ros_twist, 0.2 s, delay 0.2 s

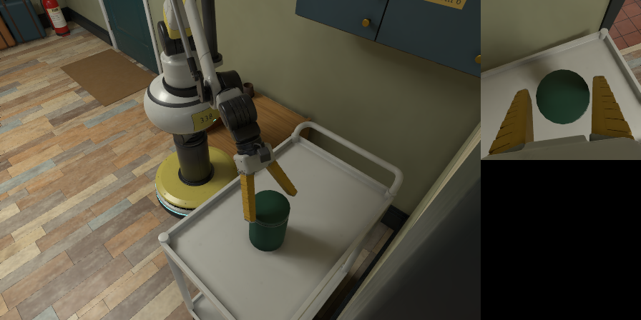R 681 -223 865, 56 -9 -82, -16 -99 0, 111. Camera 934 -589 1510, -49 48 -73, 71 71 -1

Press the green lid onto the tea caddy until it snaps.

twist: {linear: {x: 0.004, y: 0.001, z: 0.015}, angular: {x: 0.00, y: 0.00, z: 0.00}}
gripper: {position: 0.111}
